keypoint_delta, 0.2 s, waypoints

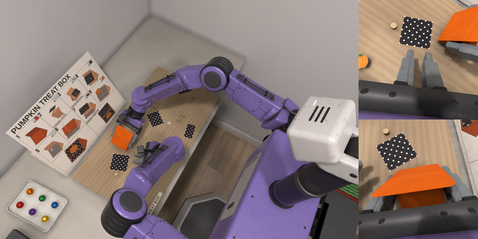R -162 1021 433, -42 73 -54, -86 -13 49, 77. L -92 1012 341, -67 74 7, 10 0 99, 18. Base. Camera 1074, 7 88 46, 100 -8 0

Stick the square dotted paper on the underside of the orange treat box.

R500501497496500505506501499 L499500500 B500500500
